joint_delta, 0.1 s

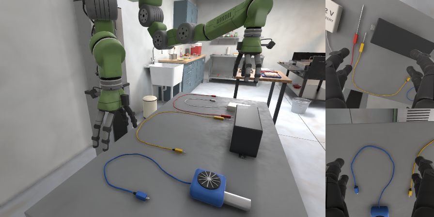R joints 47 -40 65 93 109 161 -28, 274 -406 107, 0 0 -100, 0 100 0, 126, tips 18 -74 147, 18 74 147, -18 74 147, -18 -74 147. L joints -20 40 47 24 122 145 -108, 624 2 247, 0 0 -100, 36 -93 0, 113, tips 18 64 147, 18 -64 147, -18 -64 147, -18 64 147. Torso joints 812. Base. Camera 602 -767 378, -39 84 -37, 91 42 0

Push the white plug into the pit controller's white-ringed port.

R500499500501500500500500 L532380582562452558611484t500493500i500511500m500511500r500489500 B500500500
